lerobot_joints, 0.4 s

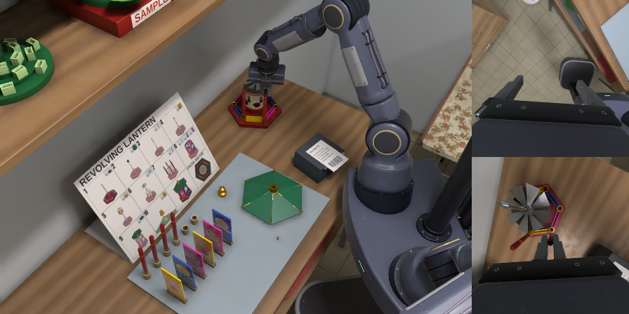R joints 29 24 -27 97 -17 40 -114, 303 -589 158, -6 -19 -98, -96 30 0, 10. L joints 13 4 -9 87 -18 82 -20, 373 427 374, 0 0 -100, 0 -100 0, 110. Torso joints 577. Base. Camera 603 616 1257, -11 -64 -76, -99 15 1
{"right_j1.pos": 29.4, "right_j2.pos": 23.7, "right_j3.pos": -27.2, "right_j4.pos": 97.0, "right_j5.pos": -16.9, "right_j6.pos": 39.7, "right_j7.pos": -113.6, "right_grip.pos": 9, "left_j1.pos": 12.8, "left_j2.pos": 3.8, "left_j3.pos": -8.8, "left_j4.pos": 87.5, "left_j5.pos": -18.2, "left_j6.pos": 81.7, "left_j7.pos": -20.0, "left_grip.pos": 100, "t1.pos": 577.2, "forward.pos": 0.0, "left.pos": 0.0, "turn_left.pos": 0.0}

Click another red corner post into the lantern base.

{"right_j1.pos": 29.4, "right_j2.pos": 23.4, "right_j3.pos": -27.2, "right_j4.pos": 97.0, "right_j5.pos": -17.0, "right_j6.pos": 39.9, "right_j7.pos": -113.6, "right_grip.pos": 0, "left_j1.pos": 12.9, "left_j2.pos": 3.8, "left_j3.pos": -8.8, "left_j4.pos": 87.6, "left_j5.pos": -18.2, "left_j6.pos": 81.6, "left_j7.pos": -20.1, "left_grip.pos": 100, "t1.pos": 577.5, "forward.pos": 0.0, "left.pos": -0.1, "turn_left.pos": 0.0}
